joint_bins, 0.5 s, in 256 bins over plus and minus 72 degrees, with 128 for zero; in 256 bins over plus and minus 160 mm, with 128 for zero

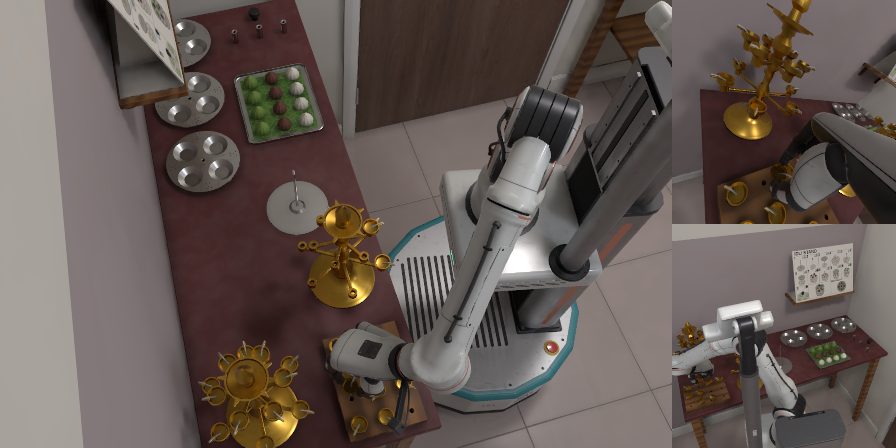R joints -60 19 109 -65 69 106, 447 397 79, 7 8 -99, 82 -57 1, 14, tips 22 42 177, 22 90 179, 10 64 89, -15 61 80, -31 60 72. Torso joints 453. Base. Camera 497 718 1358, -3 -47 -88, -100 7 0

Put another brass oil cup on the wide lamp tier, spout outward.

155 101 147 150 86 73 0 128 128 128 128 128 128 128 128 128 128 128 128 128 128 128 128 128 128 128
